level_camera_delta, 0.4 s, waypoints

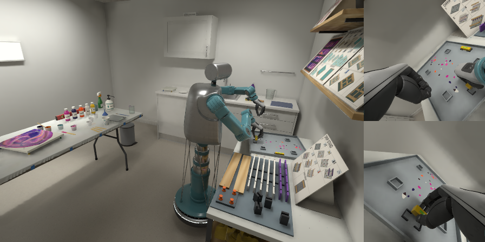R 649 685 1468, 1 100 -1, 95 -1 -30, 13, tips 15 33 124, 21 61 125, 4 61 125. L 685 526 1579, 0 100 0, -93 0 37, 0, tips 14 -42 123, 21 -50 125, 4 -49 124. Base. Camera 738, 1 36 93, 100 -3 0

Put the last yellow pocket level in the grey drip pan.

R497512507501500500487t501514496i500492497m500495498 L500500500t502489496i499509496m500503499 B500500500
